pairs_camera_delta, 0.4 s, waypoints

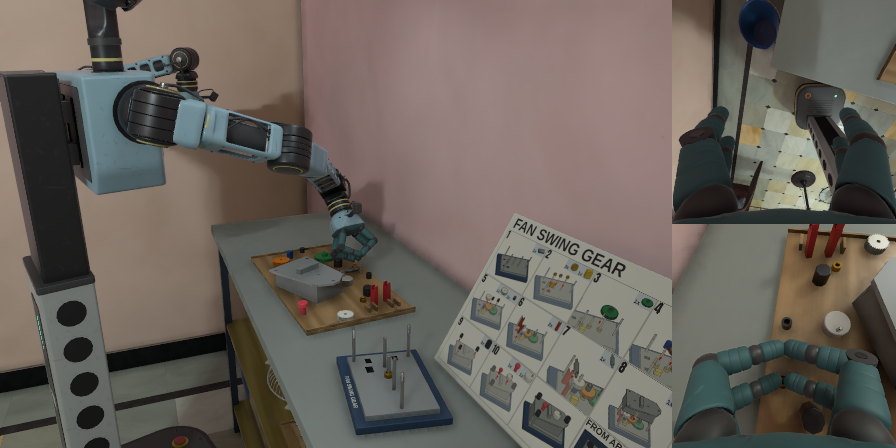R 60 94 1375, 34 90 -29, -86 17 -48, 0, tips 19 -6 110, 19 6 111, -19 7 109, -19 -10 109. L -426 -258 1630, 1 95 31, 57 25 -78, 112, tips 19 66 131, 19 -66 131, -19 -66 131, -19 66 131. Base. Camera 555, -1 -95 -31

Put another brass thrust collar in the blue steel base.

R: position x=+0 y=-1 z=+0 grip=+8 thumb thumb_x=+0 thumb_y=-8 thumb_z=-1 index index_x=+0 index_y=+8 index_z=-1 middle middle_x=+0 middle_y=+7 middle_z=+1 ring ring_x=+0 ring_y=-4 ring_z=+0 | L: position x=+0 y=+0 z=+0 rotation rx=+0.0 ry=+0.0 rz=+0.0 | base forward=+0 left=+0 turn_left=+0.0
